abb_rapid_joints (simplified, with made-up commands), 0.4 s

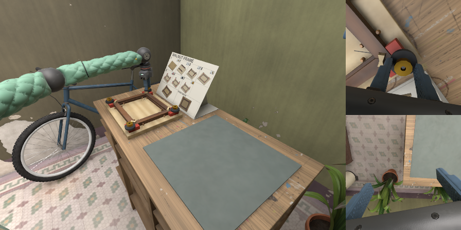R joints 125 61 -92 99 -67 115 -137, 677 -418 482, 0 0 -100, 0 100 0, 110. L joints 81 45 -75 64 -99 95 133, 972 474 73, 0 0 -100, 91 42 0, 38. Torso joints 613. Base. Camera 284 -330 519, 64 55 -54, 64 -77 -3
T_ROB_R: MoveAbsJ [125.4,60.8,-92.4,98.9,-67.5,114.7,-137.3], v10, fine, tool0;
T_ROB_R: g_MoveTo 110.0;
T_ROB_L: MoveAbsJ [81.4,44.6,-75.1,64.1,-99.4,94.8,132.9], v10, fine, tool0;
T_ROB_L: g_MoveTo 38.1;
Set_torso [613.2];
Set_base [0.0,0.0,0.0];

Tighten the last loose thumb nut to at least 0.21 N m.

T_ROB_L: MoveAbsJ [80.9,44.5,-74.2,64.1,-100.0,95.1,149.7], v10, fine, tool0;
T_ROB_L: g_MoveTo 0.1;
